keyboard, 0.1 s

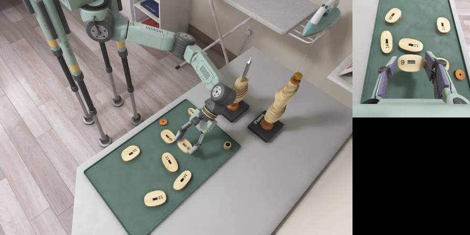R 69 852 453, -50 77 -40, -66 -5 75, 65. Base. Camera 937, 3 83 56, 100 -4 0

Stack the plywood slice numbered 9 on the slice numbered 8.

> d8 r23 w9 q4 x10
